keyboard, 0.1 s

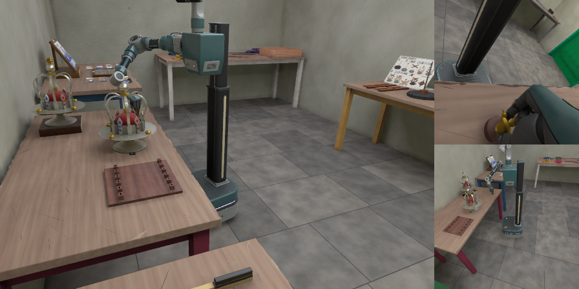R -480 544 1716, 1 100 0, 96 -1 -29, 4, tips 15 32 125, 16 58 126, 6 44 74, -10 40 66, -21 39 60. Base. Camera 1308, 1 40 92, 100 -3 0

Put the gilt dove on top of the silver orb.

> x4 thumb 1 5 -1 index 1 -5 -1 middle 0 0 -2 ring 0 1 -3 little 1 0 -2
